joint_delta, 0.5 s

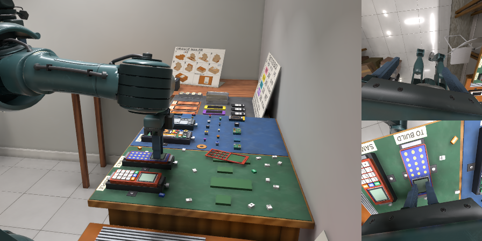R joints 102 90 -114 123 -97 79 -76, 326 -394 40, 1 0 -100, 95 33 1, 21. L joints 122 49 -90 124 -58 98 -102, 312 163 269, 0 0 -100, 0 -100 0, 110. Torso joints 370. Base. Camera -349 -828 428, 83 44 -34, 47 -88 0

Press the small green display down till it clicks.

R502503509501506510497500 L501501501500501501500500 B500500500
